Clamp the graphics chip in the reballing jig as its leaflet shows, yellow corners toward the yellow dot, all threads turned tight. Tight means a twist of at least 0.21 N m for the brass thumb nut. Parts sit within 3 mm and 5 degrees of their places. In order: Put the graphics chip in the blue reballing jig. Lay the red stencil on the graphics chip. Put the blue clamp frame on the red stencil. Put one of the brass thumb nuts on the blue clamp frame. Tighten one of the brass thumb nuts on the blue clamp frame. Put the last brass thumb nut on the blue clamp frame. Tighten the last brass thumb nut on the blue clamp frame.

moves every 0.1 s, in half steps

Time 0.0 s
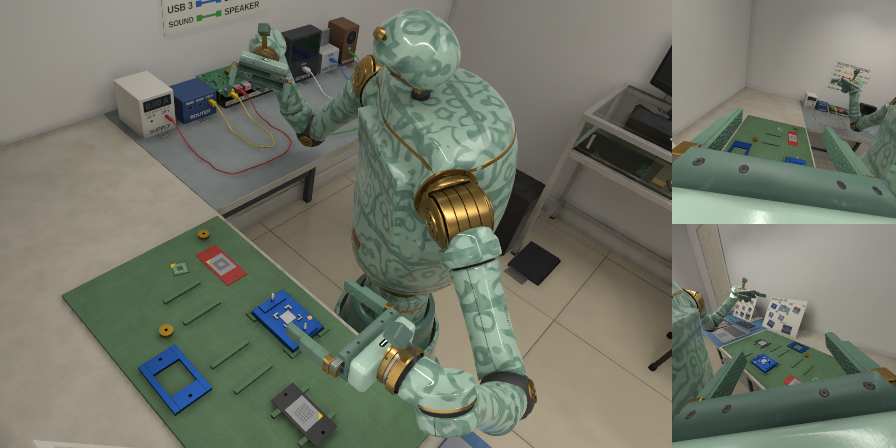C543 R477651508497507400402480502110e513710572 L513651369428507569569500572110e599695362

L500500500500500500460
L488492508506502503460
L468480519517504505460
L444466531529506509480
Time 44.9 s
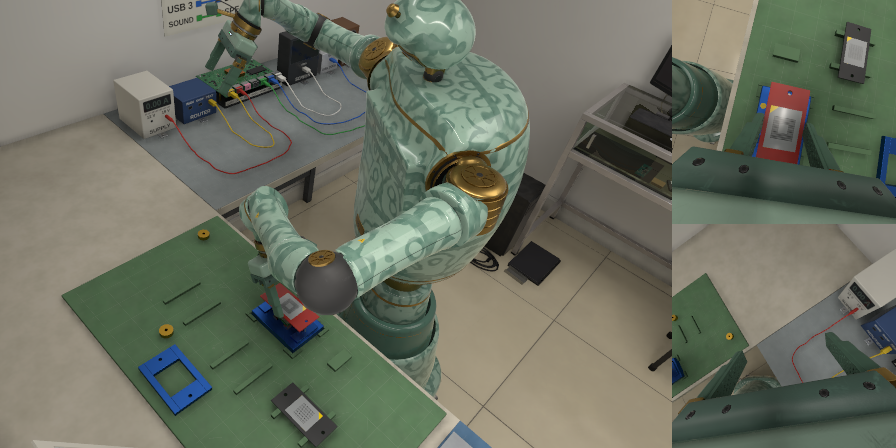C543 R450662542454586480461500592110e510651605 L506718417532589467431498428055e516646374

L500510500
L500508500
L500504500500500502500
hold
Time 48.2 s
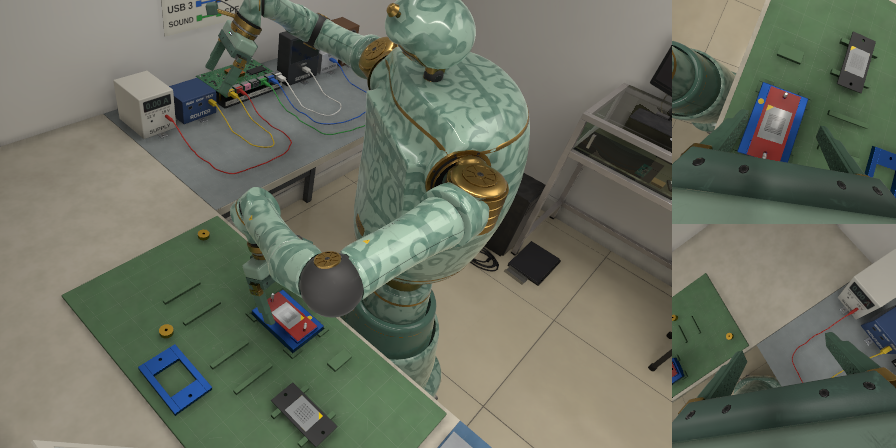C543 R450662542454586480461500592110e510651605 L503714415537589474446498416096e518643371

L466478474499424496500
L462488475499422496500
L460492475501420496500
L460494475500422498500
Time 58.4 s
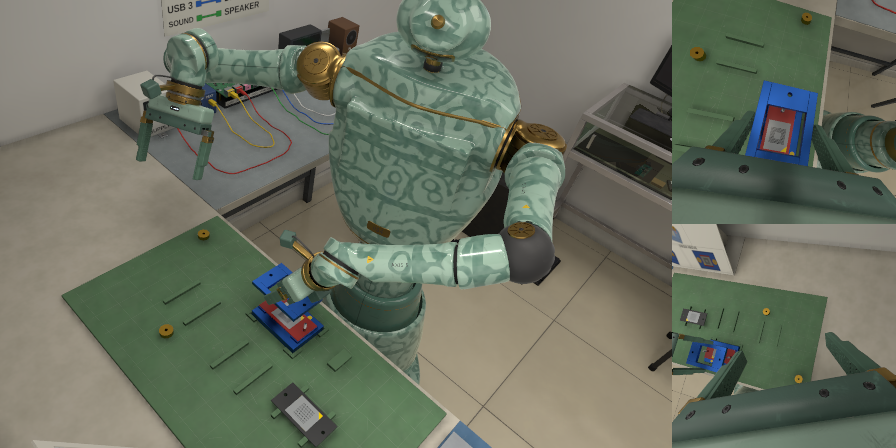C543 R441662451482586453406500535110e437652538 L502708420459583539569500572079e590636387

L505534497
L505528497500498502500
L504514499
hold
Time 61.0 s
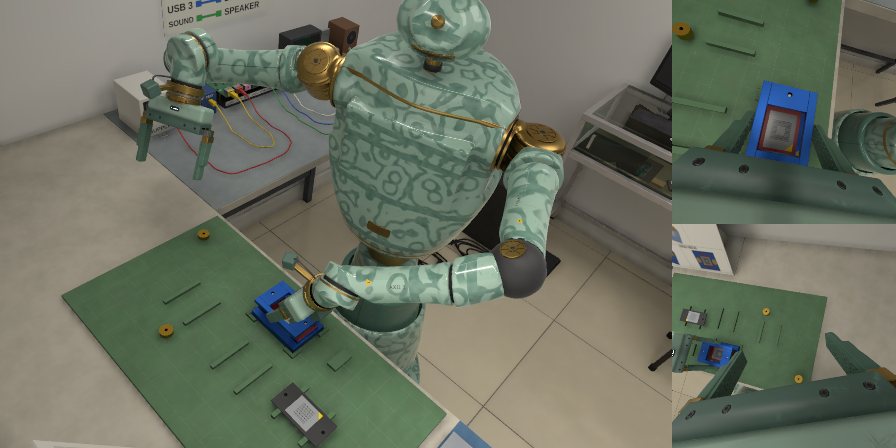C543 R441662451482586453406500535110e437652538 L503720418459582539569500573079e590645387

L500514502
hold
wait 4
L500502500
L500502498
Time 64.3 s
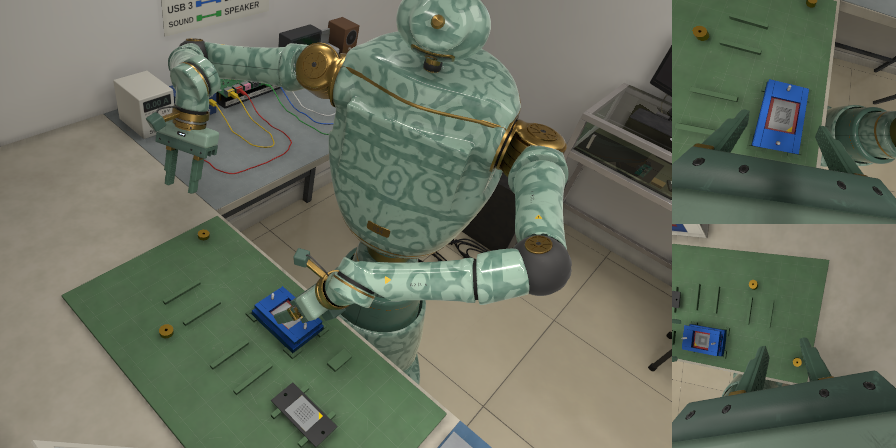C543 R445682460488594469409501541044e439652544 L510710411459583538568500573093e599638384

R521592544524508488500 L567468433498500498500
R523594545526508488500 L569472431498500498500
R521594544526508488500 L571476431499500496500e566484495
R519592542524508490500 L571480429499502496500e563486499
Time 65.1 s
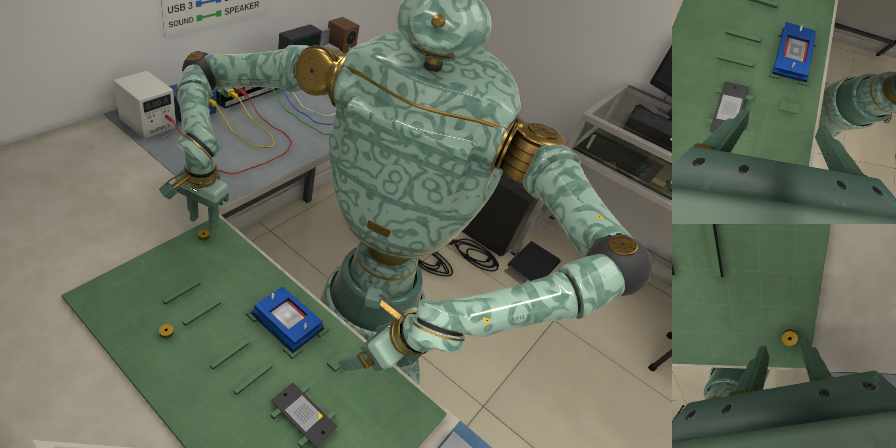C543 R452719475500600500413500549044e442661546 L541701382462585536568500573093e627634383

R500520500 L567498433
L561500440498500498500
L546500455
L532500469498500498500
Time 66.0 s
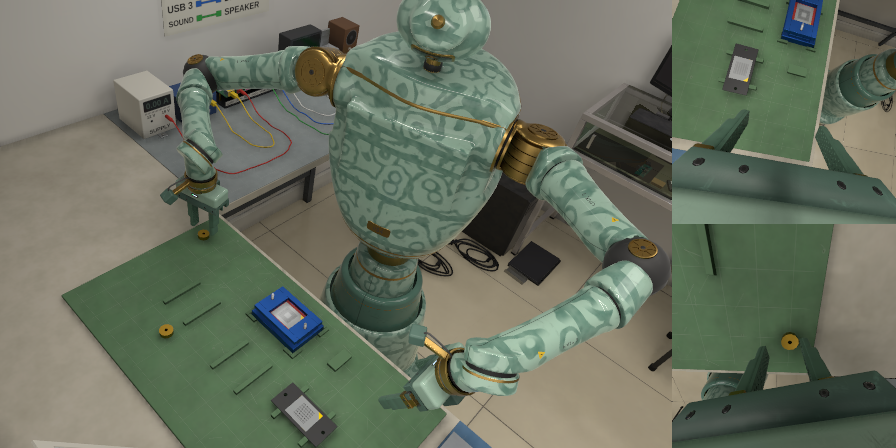C543 R452722475500600500413500549044e442662546 L555701367464587534568500573093e635635384

hold
hold
R497516508
R493532515
R496536513
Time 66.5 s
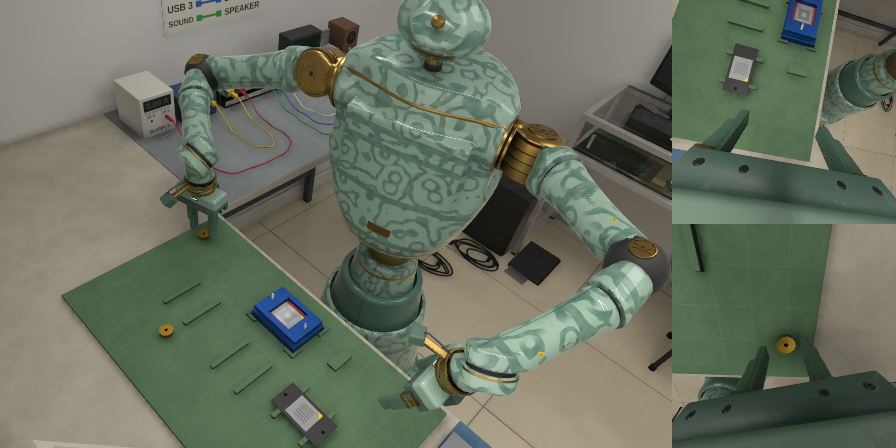C543 R450727477500600500413499549044e443662547 L555701367464587534568500573093e634635384

R499530506
R500524502
R500518500
R500510500
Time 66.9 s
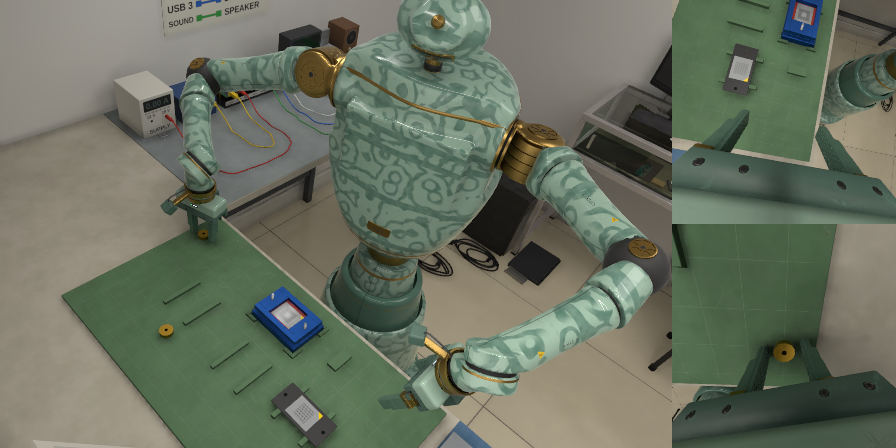C543 R450732477500600500413499549044e444664548 L555701367464587534568500573093e634635384

R502504500
hold
hold
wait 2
R500498502500500500460
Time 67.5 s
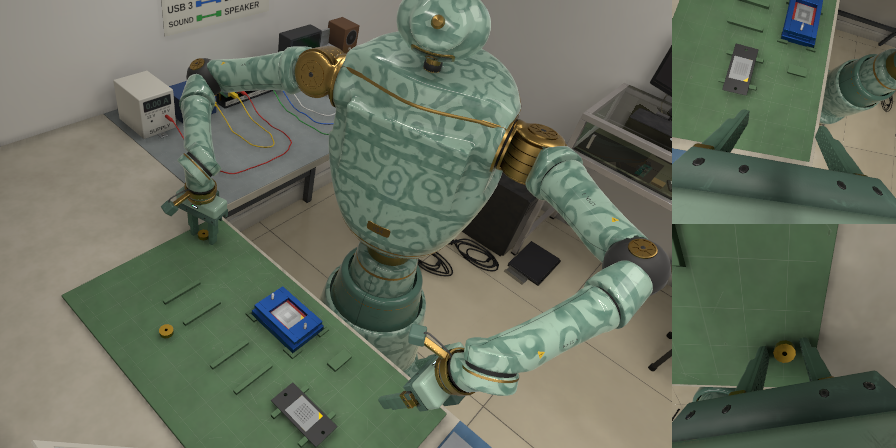C543 R451732477500600500413499549044e444665548 L555701367464587534568500573093e634635384

R500498502500500500460
R500500500500500500473
hold
hold
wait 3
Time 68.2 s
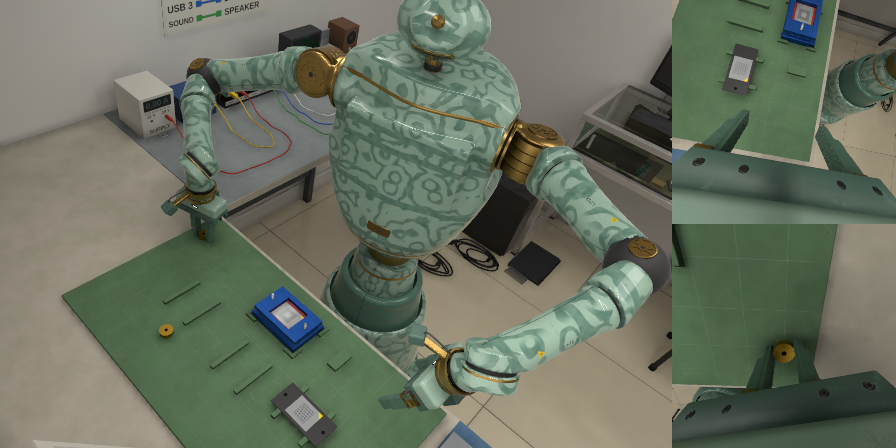C543 R450732477500600500413499549027e444665548 L555701367464587534568500573093e634635384

R500476500
R502452498
R507430493500492500500
R518422481500480500500
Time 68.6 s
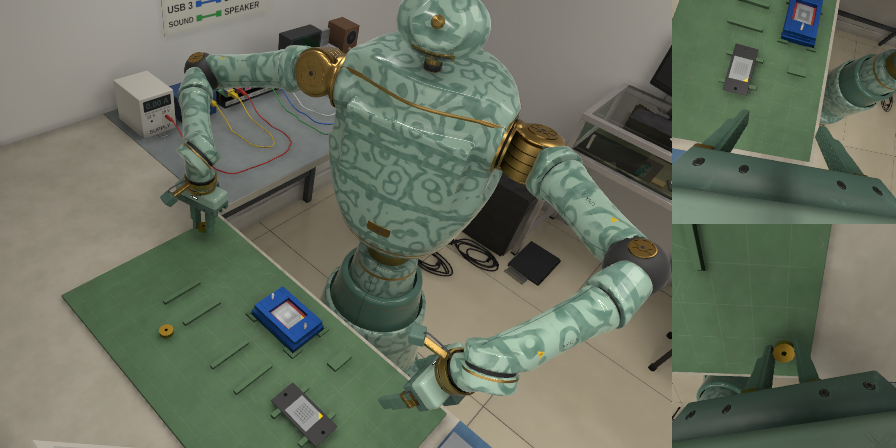C543 R451723476499600500412499547027e442661548 L555701367464587534568500573093e634635384

R536438458500458498500
R556466435500436498500
R564484422500426500500e506572397
R567492420500424500500e513562393
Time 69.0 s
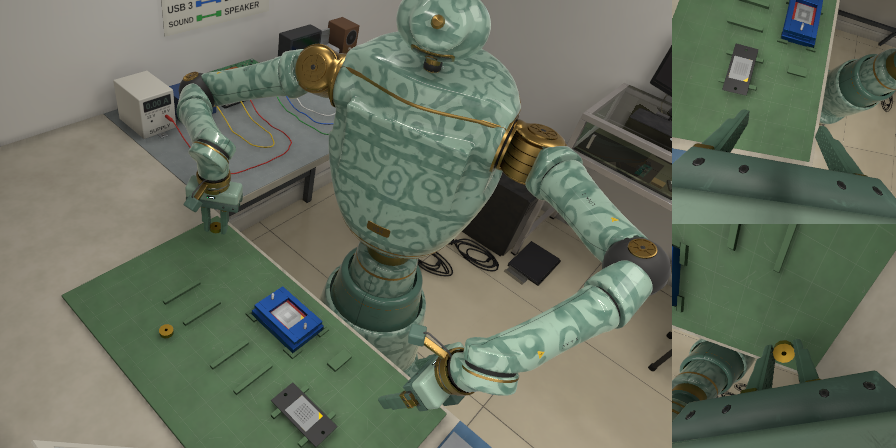C543 R462714463500600500400500507027e442670532 L555701367464587534568500573093e634635384

R566498422500424500500e519548394
R566502422498424500500e527542395
R566506422498424500500e534540400
R566512422498426500500e537530405
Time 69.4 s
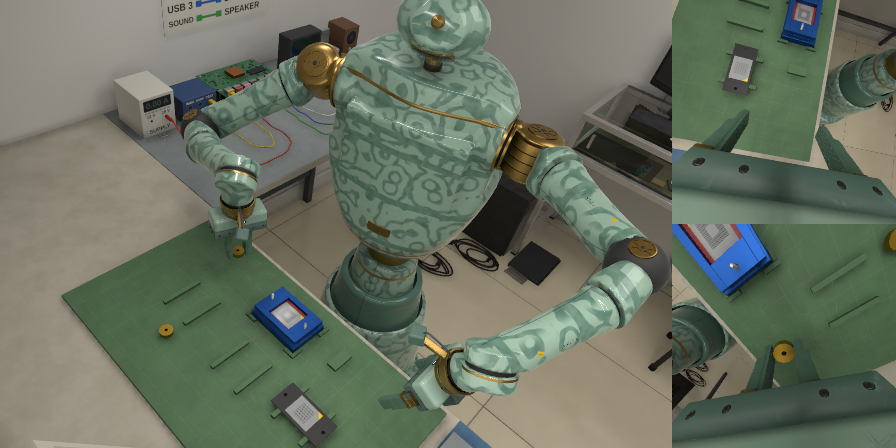C543 R476715446500600501413500451027e447680509 L555701367464587534568500573093e634635384

R564516426498430500500e540522414
R556516435498438498500
R543512451498452498500
R530508469498468500500
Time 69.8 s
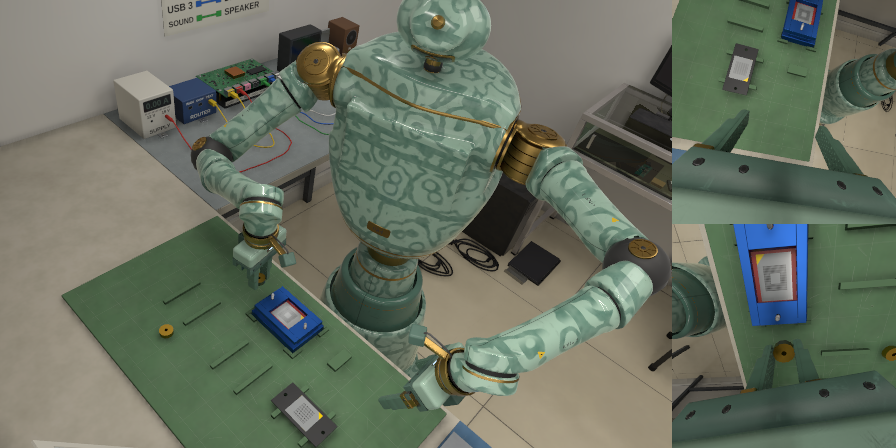C543 R488718432500600501444501417027e456684493 L555701367464587534568500573093e634635384

R515504486498484500500
hold
hold
hold
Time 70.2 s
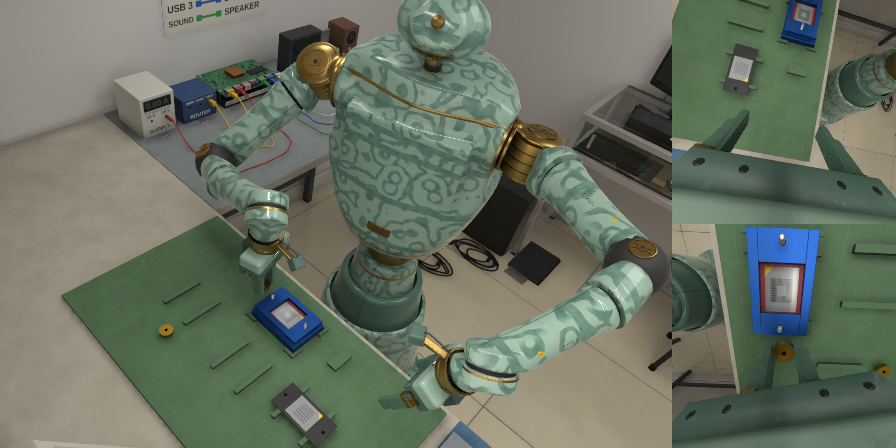C543 R490719430500600500451500413027e458685491 L555701367464587534568500573093e635635384

R500500500
hold
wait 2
R513500494500500502500
R526502488
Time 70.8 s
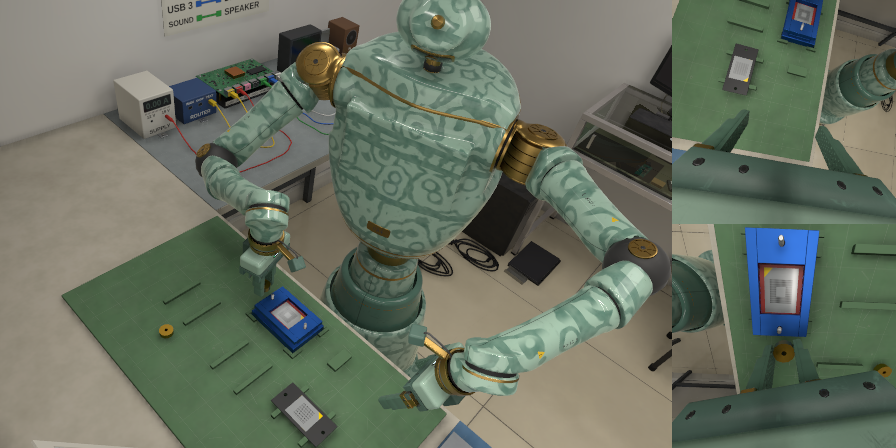C543 R491719429500600500450500413027e459686490 L555701367464587534568500573093e635635384

R527504486500500502500
R518506491
R509508497
R504508501
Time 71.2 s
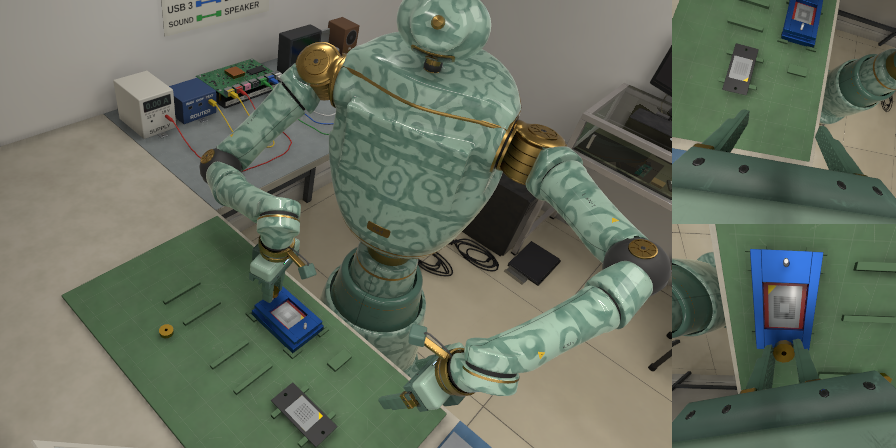C543 R495720427499600500450500413027e461686487 L555701367464587534568500573093e634635384

hold
hold
hold
hold
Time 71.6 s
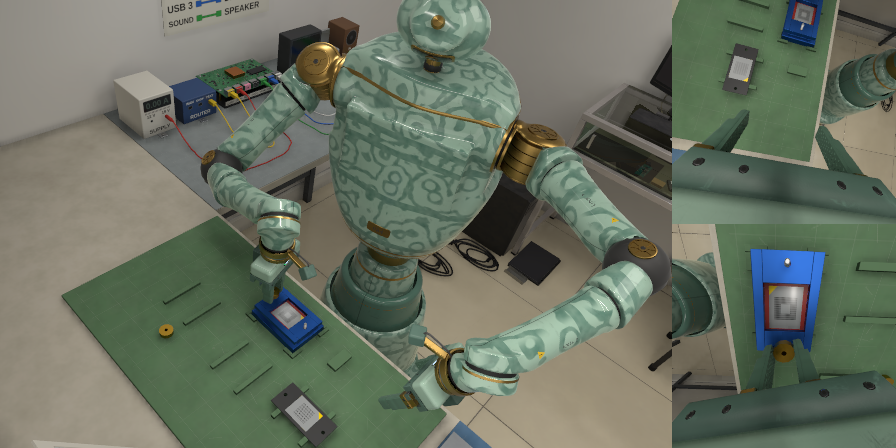C543 R495721427499600501450500413027e462687487 L555701367464587534568500573093e634635384

hold
hold
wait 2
R500492500
R500488500
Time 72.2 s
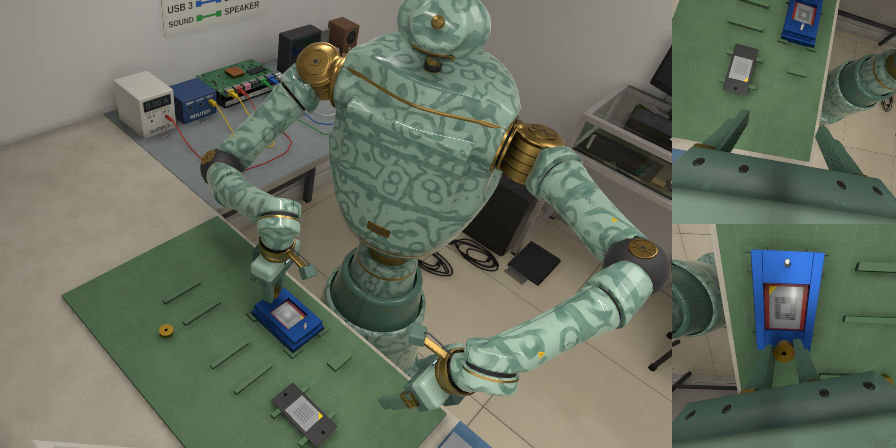C543 R495720427499600500451500413027e461687487 L555701367464587534568500573093e635635384

R500490500
R500496502
hold
hold
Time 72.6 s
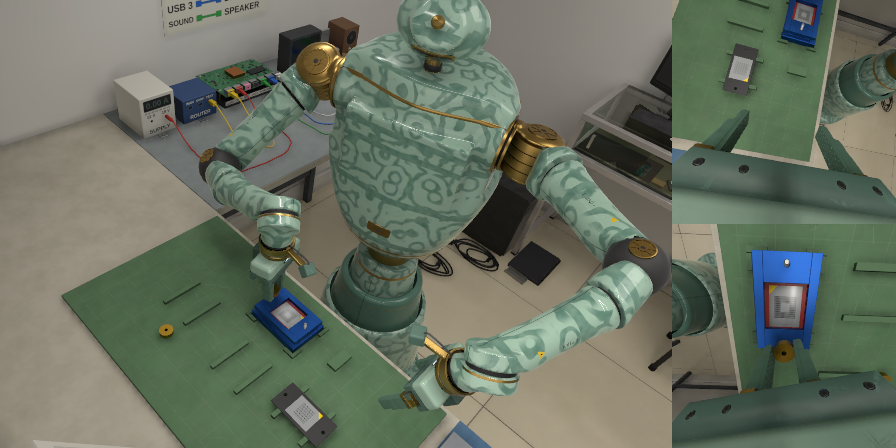C543 R495719427499600500451500413027e461686487 L555701367464587534568500573093e635635384

R500504502
R500508502
R500506502
hold
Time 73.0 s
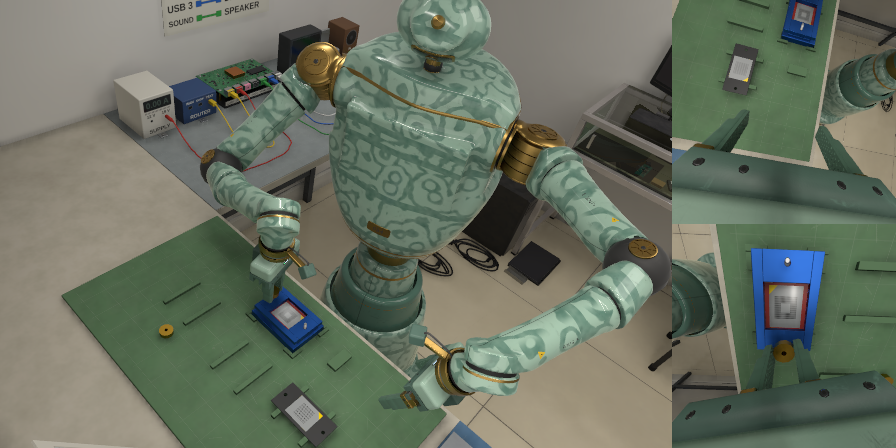C543 R495721427499600500450500413027e461687487 L555701367464587534568500573093e635635384

hold
hold
R500508500
R500514500500502502500e513516504
R500510502500516500500
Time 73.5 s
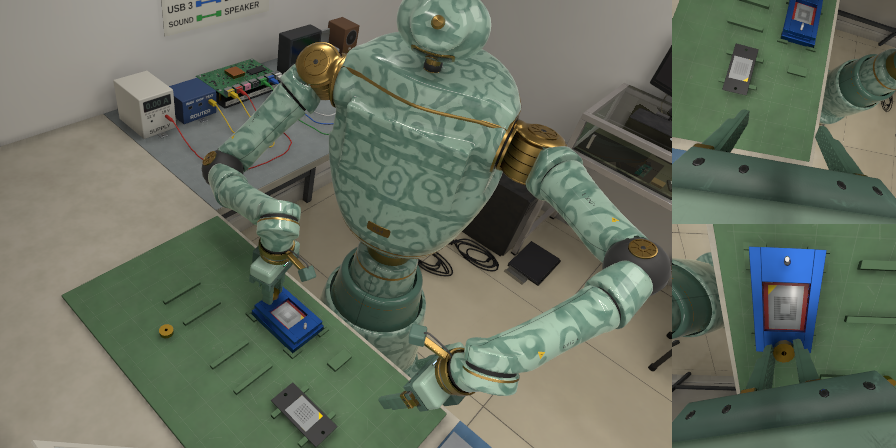C543 R495722427498600500450500413027e462688488 L555701367464587534568500573093e635635384

R500502502500534500500
R500500502500566500500
R500500502500596500500e486482498
R500500502500608502500
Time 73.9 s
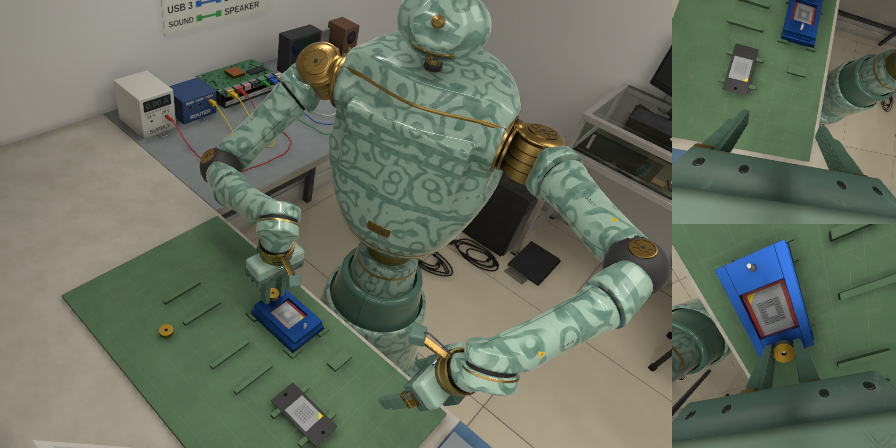C543 R495723427499600500416499445027e461686488 L555701367464587534568500573093e634635384

R500500502500610502500
R500500502500610500500e487482496
R500500502500610500500
R500502502500608502500
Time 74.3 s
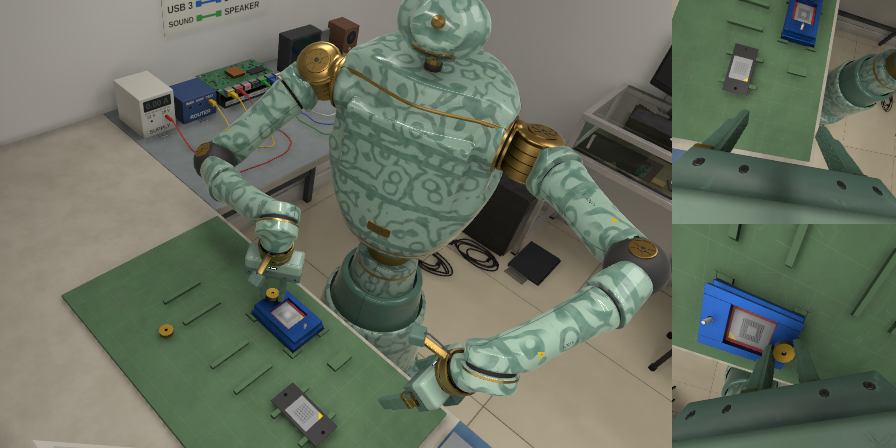C543 R495723427499600500403499525027e457682487 L555701367464587534568500573093e634635384

R500502502500610502500e491482494
R500502502500610500500
R500502502502608500500
R500502502502608500500e493484495
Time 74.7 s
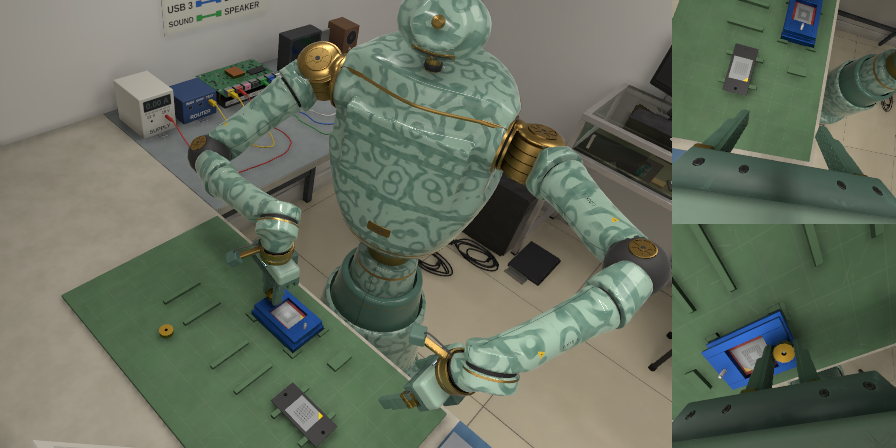C543 R495723427499600500453500588027e455677486 L555701367464587534568500573093e634635384

R500502502500610500500
R500502502500610502500
R500502502502610502500e493486495
R500502502502610500500
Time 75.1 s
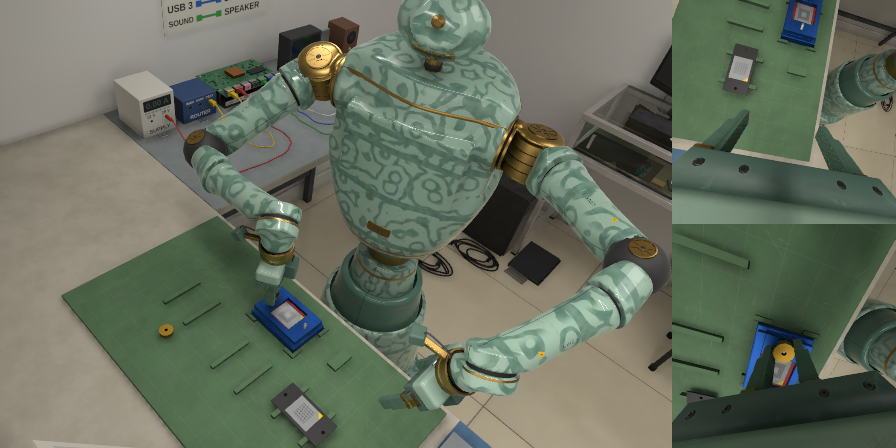C543 R495723427499600500534501594027e453674485 L555701367464587534568500573093e634635384

R500502502500608500500
R500502502500608500500
R500502502500610500500e496488497
R500502502500610502500
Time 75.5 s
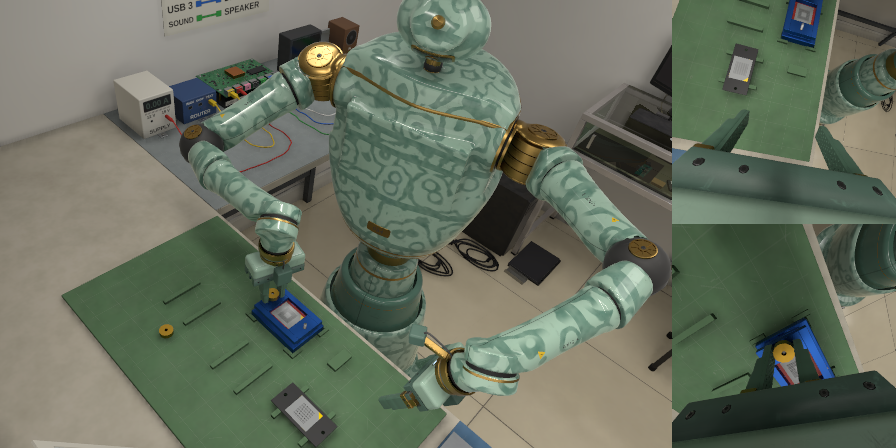C543 R495723427499600500592501539027e451670485 L555701367464587534568500573093e635635384

R500502502500610502500
R500502502500610502500
R500502502500610502500e497488495
R500502502500610502500
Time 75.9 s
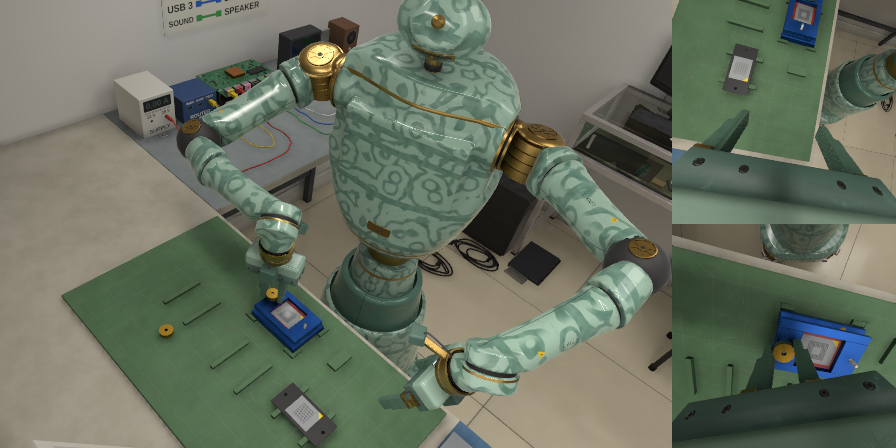C543 R495723427499600500591501458027e450667484 L555701367464587534568500573093e634635384

R500502502500608502500
R500502502500608502500
R500502502502602500500e499490496
R500502502502564500500
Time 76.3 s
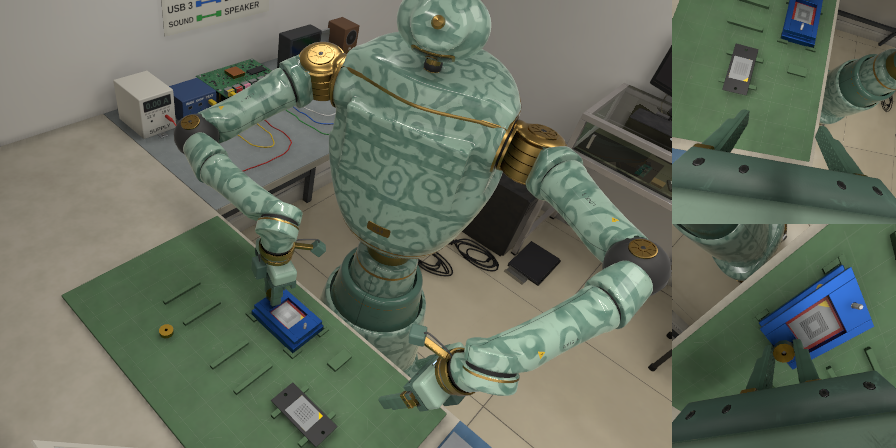C543 R495723427499600500533501405027e449663483 L555701367464587534568500573093e635635384

hold
R500502502500504500500
hold
hold
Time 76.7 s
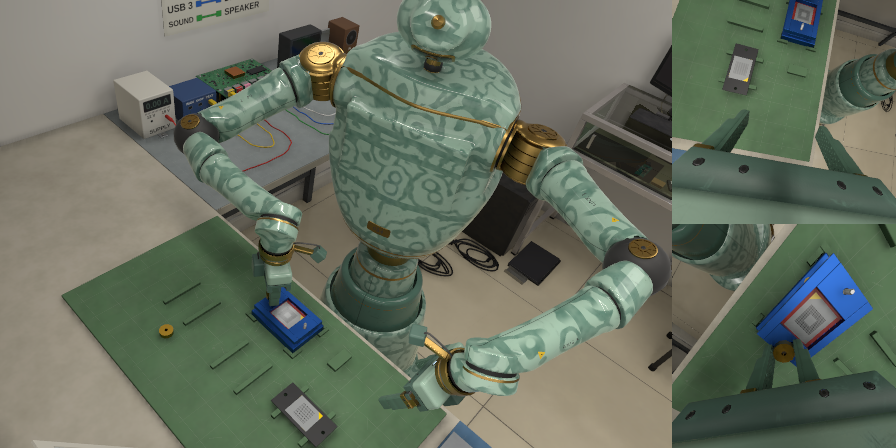C543 R495723427499600500522500402027e449663483 L555701367464587534568500573093e635635384

R500498502502482500510
R500496502502462500500
R500496500500430500500
R502498500500404500500
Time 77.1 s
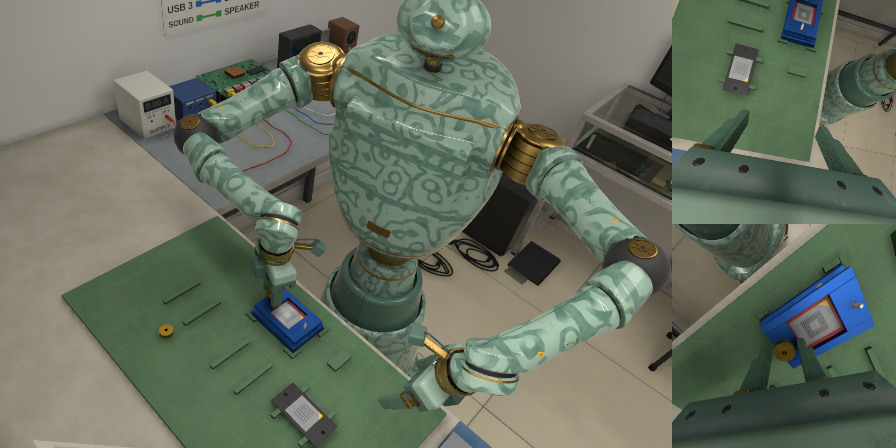C543 R495722427499600501549501413037e450664483 L555701367464587534568500573093e634635384

R502498500500390500500
R500498502500388498500e505522507
R500498500500390498500
R500500502500390500500
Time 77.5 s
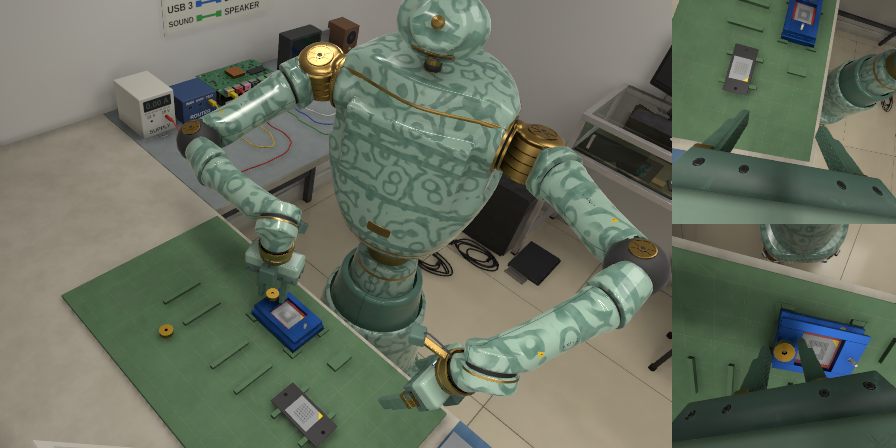C543 R495722427499600500597501477037e451668484 L555701367464587534568500573093e635635384

R502500500500388500500
R502500500500388500500e508520503
R500500500500390500500
R500500502500390500500
